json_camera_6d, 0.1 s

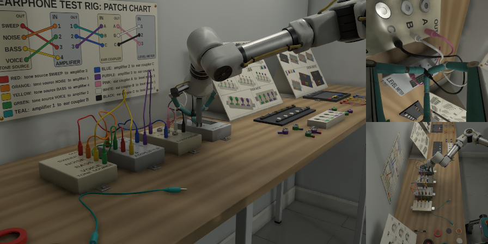R 27 -3 1132, -10 63 77, -10 -78 62, 9, tips 0 -14 165, 9 4 165, -8 4 166. Base. Camera 318, 0 -97 -25
{"arm": {"position": [0.027, -0.003, 1.132], "rotation": [-0.990, 0.017, -0.143, -0.103, -0.775, 0.623], "gripper": 0.009, "thumb": [0.000, -0.014, 0.165], "index": [0.009, 0.004, 0.165], "middle": [-0.008, 0.004, 0.166]}, "base": [0.000, 0.000, 0.000]}

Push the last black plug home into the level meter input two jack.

{"arm": {"position": [0.027, 0.006, 1.133], "rotation": [-0.989, 0.007, -0.147, -0.098, -0.777, 0.622], "gripper": 0.000, "thumb": [0.000, -0.006, 0.160], "index": [-0.003, -0.002, 0.159], "middle": [0.004, -0.002, 0.159]}, "base": [0.000, 0.000, 0.000]}
